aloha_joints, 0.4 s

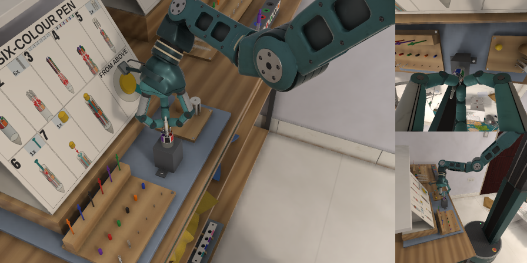R joints 26 28 58 45 -94 93, 492 -98 129, -10 15 -98, -44 -89 -9, 12, tips 0 -15 137, 13 7 136, -12 7 136. Torso joints 834. Base. Camera 146 419 760, 32 -61 -73, -89 -46 0
[0.451, 0.487, 1.013, 0.791, -1.636, 1.631, 0.08, 0.000, -0.015, 0.137, 0.013, 0.007, 0.136, -0.012, 0.007, 0.136, 0.834, 0.000, 0.000, 0.000]

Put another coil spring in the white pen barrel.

[0.454, 0.487, 1.091, 0.790, -1.688, 1.680, 0.09, 0.000, -0.015, 0.137, 0.013, 0.008, 0.136, -0.012, 0.007, 0.136, 0.834, 0.000, 0.000, 0.000]
